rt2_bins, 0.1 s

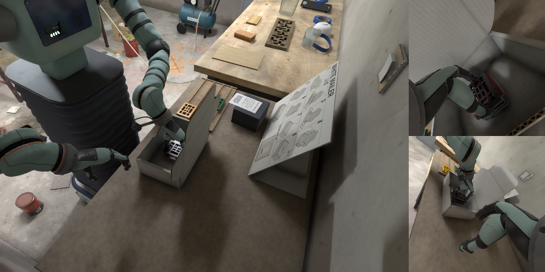R 468 -272 151, 8 12 -99, 56 82 14, 66, tips 13 0 104, 17 79 105, 3 79 105. L 520 -51 38, -1 0 -100, -99 -11 1, 74, tips 12 4 104, 18 -84 106, 4 -83 105. Base. Camera 810 -450 665, -28 60 -75, 87 49 6

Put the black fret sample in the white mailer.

0 130 128 128 131 130 126 28 128 125 128 128 132 128 128 131 128 128 128 128 128 128 128 67 128 132 128 127 126 127 128 126 128 128 128 128
